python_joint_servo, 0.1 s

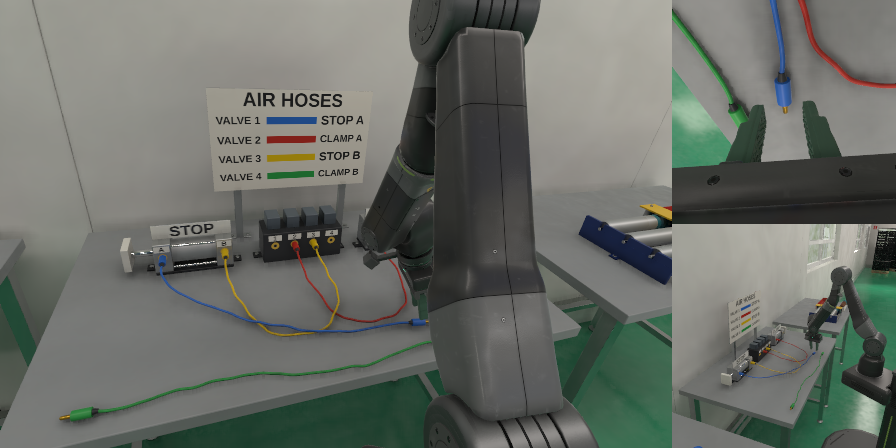R joints -21 41 109 -27 35 116, 480 35 901, 8 -25 -97, 95 31 -1, 32. Torso joints 498. Base. Camera -175 147 1423, 87 11 -47, 16 -98 7
arm.servo_j([-0.361, 0.708, 1.898, -0.474, 0.607, 2.020])
arm.gripper.move(0.032)
torso.move(0.498)
base.move(0.000, 0.000, 0.000)

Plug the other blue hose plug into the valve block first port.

arm.servo_j([-0.356, 0.765, 1.912, -0.527, 0.542, 2.079])
